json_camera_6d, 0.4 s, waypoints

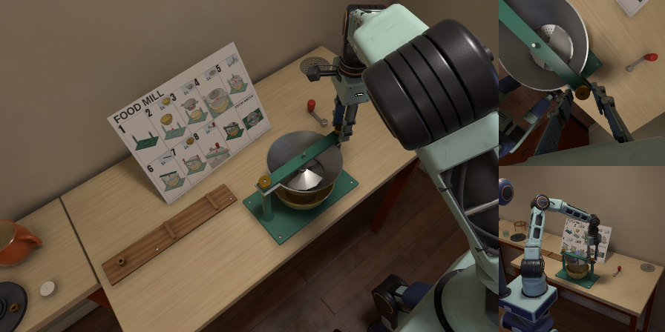R 231 -99 831, 8 57 82, -14 -80 58, 42. Base. Camera 850, -8 -57 -82
{"arm": {"position": [0.231, -0.099, 0.831], "rotation": [-0.986, 0.165, -0.015, -0.143, -0.805, 0.576], "gripper": 0.042}, "base": [0.000, 0.000, 0.000]}

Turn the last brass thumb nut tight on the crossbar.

{"arm": {"position": [0.230, -0.099, 0.831], "rotation": [-0.529, 0.719, -0.452, -0.845, -0.394, 0.362], "gripper": 0.042}, "base": [0.000, 0.000, 0.000]}
